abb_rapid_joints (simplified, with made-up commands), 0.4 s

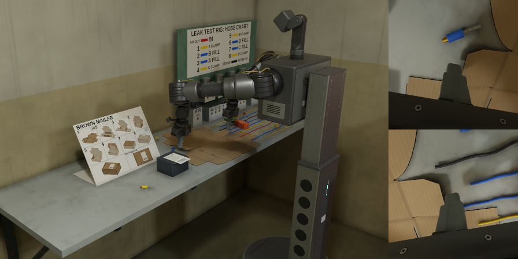R joints 88 22 -120 83 -54 -5 -28, 585 -203 842, 13 3 -99, 1 -100 -3, 0. L joints 80 28 -105 82 -63 -11 -37, 585 229 843, 14 -4 -99, 0 -100 4, 0. Torso joints 789. Base. Camera -912 1780 1721, 63 -70 -34, -74 -67 1
T_ROB_R: MoveAbsJ [87.6,21.9,-119.9,83.3,-54.0,-4.8,-28.4], v10, fine, tool0;
T_ROB_R: g_MoveTo 0.0;
T_ROB_L: MoveAbsJ [80.4,28.0,-104.8,82.1,-63.3,-10.8,-36.5], v10, fine, tool0;
T_ROB_L: g_MoveTo 0.0;
Set_torso [788.9];
Set_base [0.0,0.0,0.0];

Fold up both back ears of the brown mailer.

T_ROB_R: MoveAbsJ [87.6,21.7,-119.9,82.8,-53.9,-4.5,-28.7], v10, fine, tool0;
T_ROB_L: MoveAbsJ [80.4,28.0,-104.8,82.0,-63.3,-10.8,-36.6], v10, fine, tool0;
Set_base [0.2,0.0,0.0];
